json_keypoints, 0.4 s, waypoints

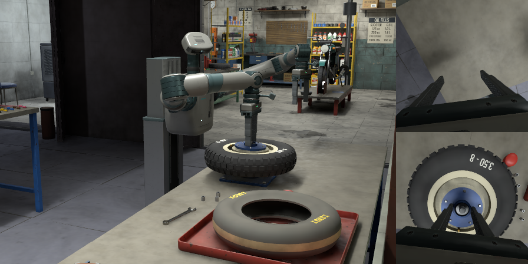R 485 -362 916, 0 0 -100, -1 -100 0, 56. L 554 258 1015, 0 -1 -100, -24 -97 1, 114. Base. Camera 1076 -2225 1354, -40 89 -20, 91 41 0
{"right": {"points": [484.6, -361.8, 1036.5, 485.0, -323.9, 916.5, 484.5, -399.5, 916.4]}, "left": {"points": [554.0, 258.8, 1134.7, 537.3, 193.2, 1015.2, 570.0, 322.9, 1014.2]}, "base": [0.0, 0.0, 0.000]}

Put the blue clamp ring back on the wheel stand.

{"right": {"points": [484.4, -361.5, 1032.4, 484.8, -328.4, 912.5, 484.3, -393.9, 912.3]}, "left": {"points": [553.9, 259.3, 1134.7, 537.2, 193.4, 1015.3, 569.9, 323.1, 1014.1]}}
